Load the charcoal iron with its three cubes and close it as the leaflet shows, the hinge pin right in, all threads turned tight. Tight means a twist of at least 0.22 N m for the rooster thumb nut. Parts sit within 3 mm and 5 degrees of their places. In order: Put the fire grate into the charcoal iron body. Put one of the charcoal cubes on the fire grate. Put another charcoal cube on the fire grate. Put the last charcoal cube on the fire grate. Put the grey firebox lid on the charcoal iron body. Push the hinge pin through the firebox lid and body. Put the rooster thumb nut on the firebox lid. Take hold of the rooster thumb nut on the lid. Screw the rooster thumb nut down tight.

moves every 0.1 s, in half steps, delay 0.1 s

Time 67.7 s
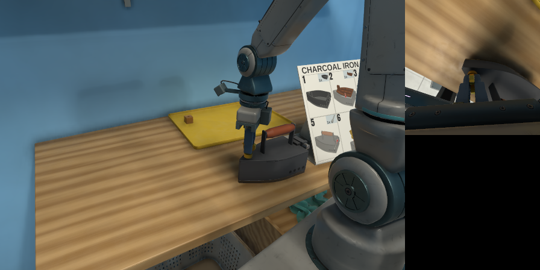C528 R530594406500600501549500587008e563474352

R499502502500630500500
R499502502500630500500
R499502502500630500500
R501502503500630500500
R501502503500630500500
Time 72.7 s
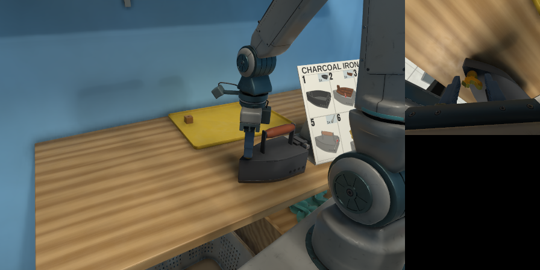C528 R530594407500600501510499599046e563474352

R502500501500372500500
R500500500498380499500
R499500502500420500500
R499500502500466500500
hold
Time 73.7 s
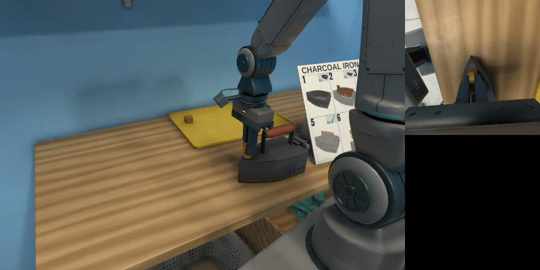C528 R531594407500600501463499593008e563474353

R500498500500628500500
R500498500500628500500
R500498500500628500500
R499498502501630498500
R499498502501630498500
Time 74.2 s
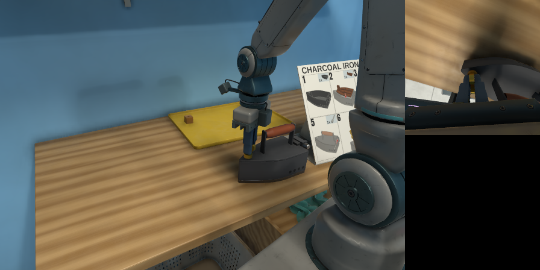C528 R530594406500600500568500574008e563474352

R499498502500628500500
R499498502500628500500
R499498502501628498500
R501498503501630498500
R501498503501614498538
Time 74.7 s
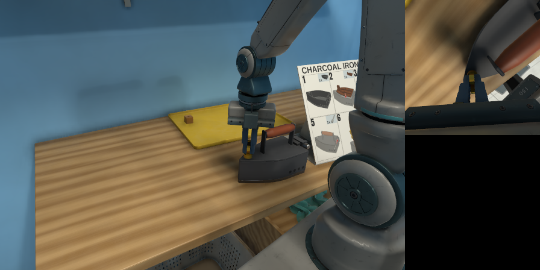C528 R530595406500600500596500471008e562474352

R502498501500530500500
R503500499500436500500
R501500498500382500500
R500500500500372500500
R502500501500372500500
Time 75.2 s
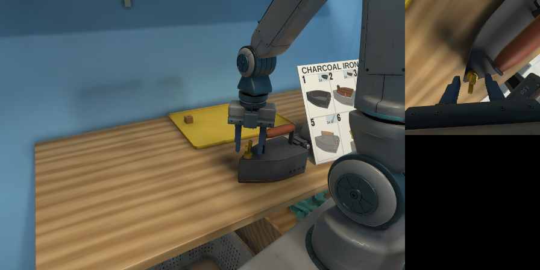C528 R530594406500600501599500490046e562474352

R502500501500372500500
R502500501500372500500
R500500500500372500500
R500500500500372500500
R501500503500372500500
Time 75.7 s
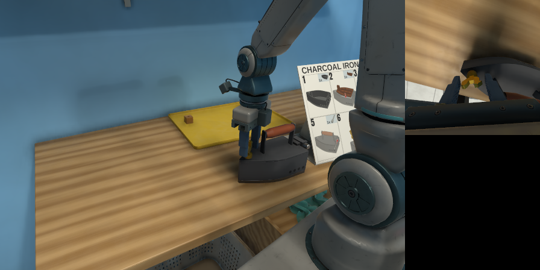C528 R531594406500600501553500585046e563474352

R499500502500370500500
R499500502500370500493
R500500500500372500500
R500500500500388500460
R500500500500472500500
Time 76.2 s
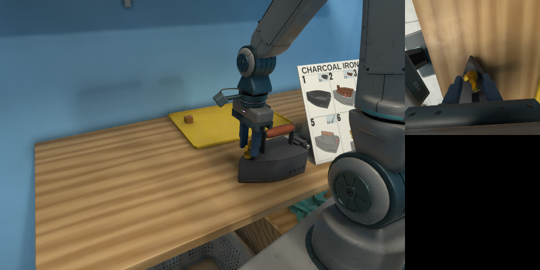C528 R530594407500600501447499585024e563474352

R500500500500562500500
R500500500500616500500
R500500500500628500500
R500500500500630500500
R500500500500630500500
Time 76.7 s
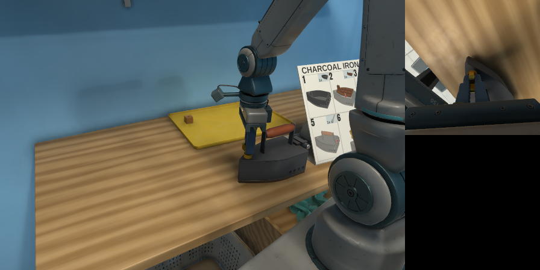C528 R531594406500600501507499600008e563474352

R500500500500630500500
R500500500500628500500
R499500502500628500500
R499500502500628500500
R499500502500630500500
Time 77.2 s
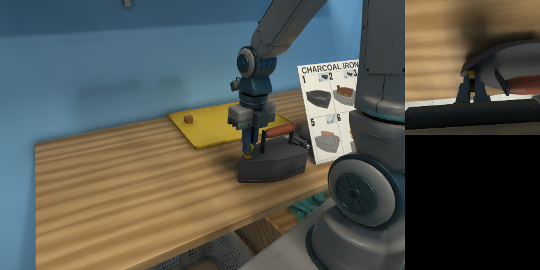C528 R530594406500600501593500537008e562474352

R499500502500630500500
R501500503500628500500
R501500503500620500500
R502500501500580500500
hold
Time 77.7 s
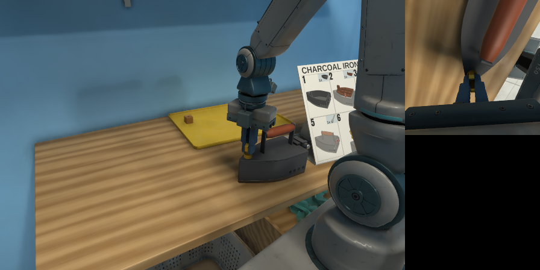C528 R530595406500600501577501436008e562474352

hold
hold
R502500501500450500538
R502500501500400500500
R502500501500372500500
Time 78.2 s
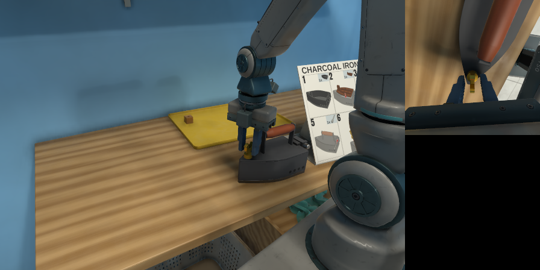C528 R530594406500600501585501448043e562474352

R503500499500372500500
R503500499500372500500
R502500501500372500500
R499500502500372500500
R499500502500372500500
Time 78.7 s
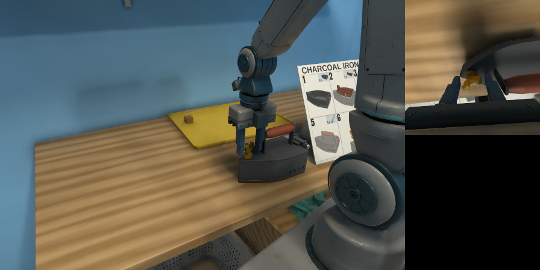C528 R531595406499600501584500554046e562474352

R500500500500372500500
R500500500500370500500
R502500501500370500500
R501500503500372500494
R499500502500372500500
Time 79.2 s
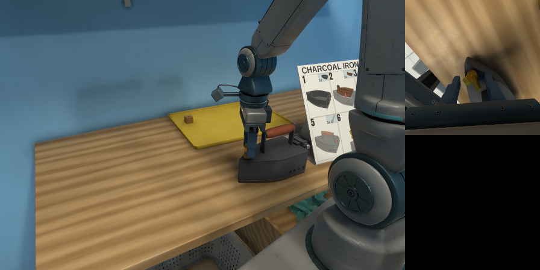C528 R531595407499600500487500599046e563474352

R500500500500388500461
R500500500500470500500
R500500500501564498500
R500500500501618498500
R500500500500628500500
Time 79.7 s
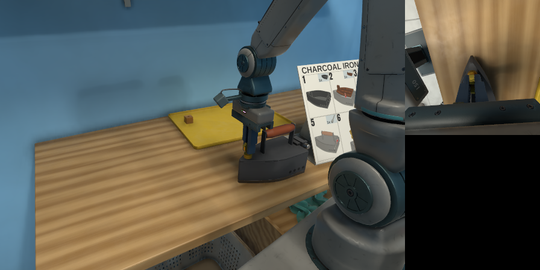C528 R531595407500600500463500593008e563474353

R500500500500628500500
R500500500501630498500
R500500500501630498500
R500500500501628498500
R500500500500628500500
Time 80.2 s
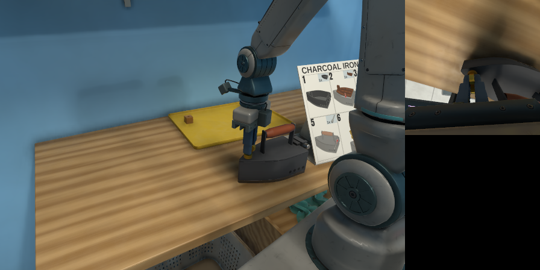C528 R530595406500600501568500573008e562474352

R500500500500628500500
R500500500500628500500
R500500500500630500500
R502500501500630500500
R502500501500612500538
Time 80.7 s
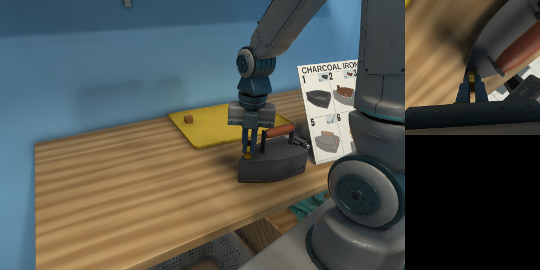C528 R530595406500600501596501471008e562474352

R502500501500528500500
R502500501500438500500
R500500500500384500500
R500500500500372500500
R502500501500370500500
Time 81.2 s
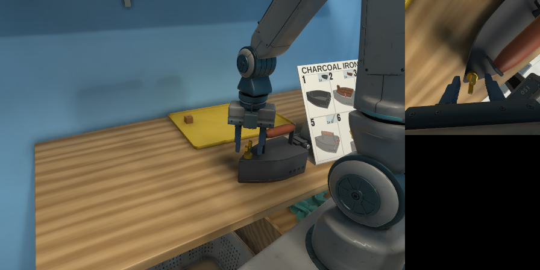C528 R530595406500600501599500490046e562474352

R502500501500372500500
R500500500500372500500
R500500500500372500500
R500500500500370500500
R502500501500372500500
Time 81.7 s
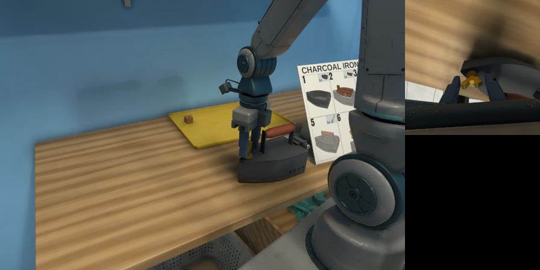C528 R530595406500600501552500585046e562474352

R499498502500372500500
R499498502500372500494
R499500502500372500500
R500500500500380500500
R500500500500420500500
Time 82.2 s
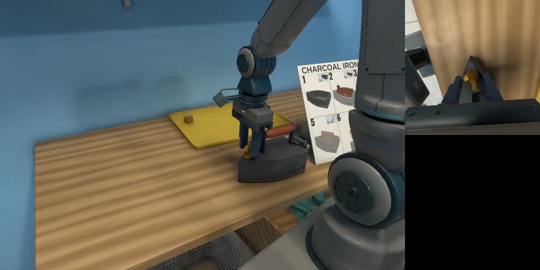C528 R530595407500600500446499584040e562474353

hold
hold
R502500501500500500500
hold
R500500500
hold
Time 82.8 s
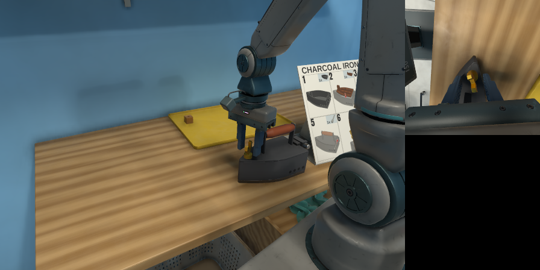C528 R530595407500600500427500569040e563474353

hold
R500500500500550500460
R500500500500600500500
R501500498500626500500
R500500500500628500500
R500500500500630500500
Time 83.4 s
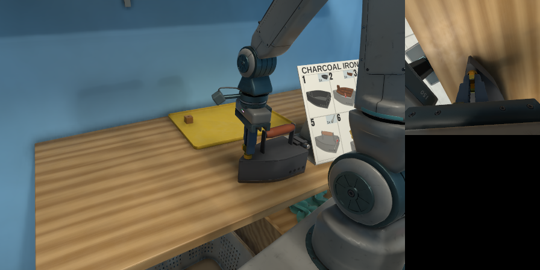C528 R531595406500600501484499599008e562474352

R500500500500630500500
R500500500500628500500
R500500500500628500500
R500500500500628500500
R500500500500630500500
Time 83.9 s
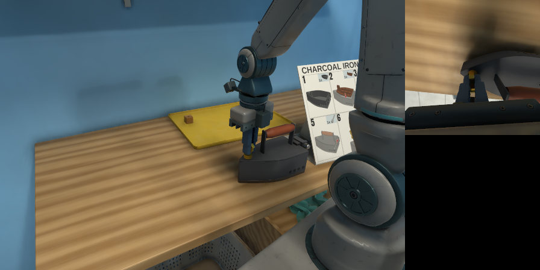C528 R530595406500600501582500557008e562474352

R499500502500630500500
R500500500500628500500
R502500501500628500500
R502500501500612500538
R502500501500530500500
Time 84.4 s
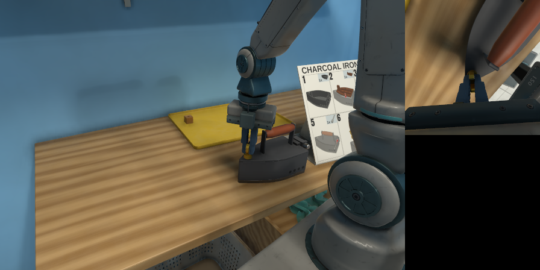C528 R530595406500600501587501451009e562474352

R502500501500438500500
R500500500500384500500
R500500500500372500500
R500500500500370500500
R502500501500370500500
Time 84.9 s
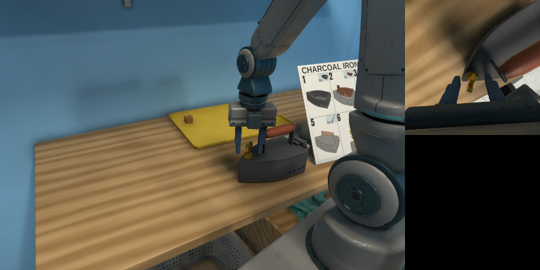C528 R530595406500600501599500512046e562474352

R502500501498372499500
R502500501500372500500
R500500500500372500500
R500500500500372500500
R499500502500372500500
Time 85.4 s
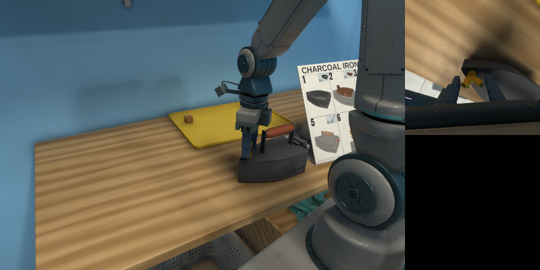C528 R531595406500600501532500595046e562474352

R499500502500370500494
R500500500500370500500
R500500500500388500461
R500500500500472500500
R500500500500564500500
